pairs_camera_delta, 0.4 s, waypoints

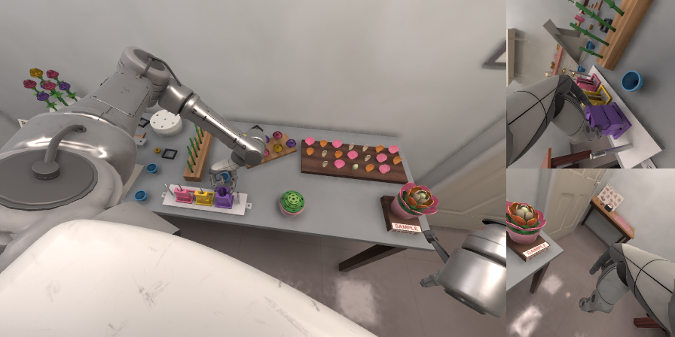R 464 280 512, 0 56 83, 100 -3 2, 36, tips 13 15 134, 16 86 136, 7 47 80, -11 43 71. L -117 78 777, -8 89 45, 99 14 -10, 28, tips 13 -18 134, 16 -76 135, 7 -48 67, -11 -47 60. Base. Head 28 56. Camera 782, 0 -56 -83

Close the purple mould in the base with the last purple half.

R: position x=+0 y=+0 z=+0 thumb thumb_x=+0 thumb_y=-1 thumb_z=+0 index index_x=+0 index_y=+1 index_z=+0 middle middle_x=+0 middle_y=+0 middle_z=+0 ring ring_x=+0 ring_y=+0 ring_z=+0 | L: position x=-1 y=+9 z=+10 rotation rx=+0.2 ry=+0.0 rz=-0.3 grip=-15 thumb thumb_x=-3 thumb_y=-13 thumb_z=-2 index index_x=+2 index_y=+13 index_z=-3 middle middle_x=+0 middle_y=+0 middle_z=+0 ring ring_x=+0 ring_y=+0 ring_z=+0 | base forward=+0 left=-1 turn_left=+0.0
